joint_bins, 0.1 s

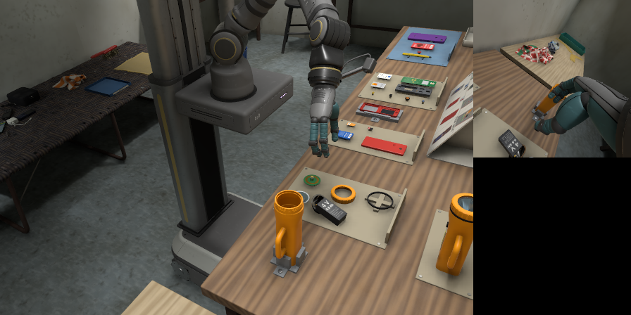R joints -25 38 -65 94 10 37 59, 508 -272 1006, 22 -2 -98, 6 -100 3, 48, tips 13 9 105, 18 70 106, 3 70 105. Torso joints 535. Camera 766 -883 1460, -51 63 -59, 81 58 -8

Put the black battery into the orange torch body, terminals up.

120 131 126 144 133 108 139 157 128 128 128 128 128 128 128 128 128 128
